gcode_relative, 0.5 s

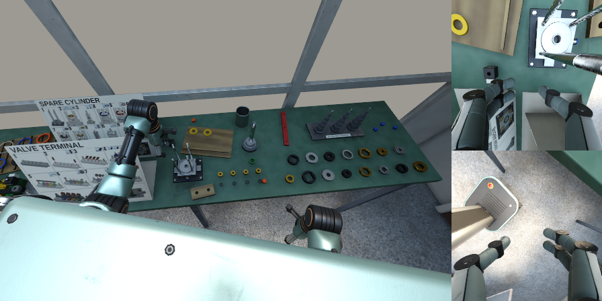R 245 -228 49, 1 -2 -100, 76 -65 1, 53, tips 0 -36 145, 12 35 146, -12 35 146. L 470 341 114, -1 0 -100, -97 -24 1, 37, tips 0 28 146, 12 -27 147, -12 -27 147. Base. Camera 118 12 788, 50 8 -86, 17 -99 0

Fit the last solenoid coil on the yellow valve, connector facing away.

T1 G91 G1 X0.0 Y0.0 Z0.0 A0.0 B0.0 C0.0 S53.5
T2 G91 G1 X83.3 Y21.3 Z-42.3 A0.0 B0.0 C0.0 S37.2
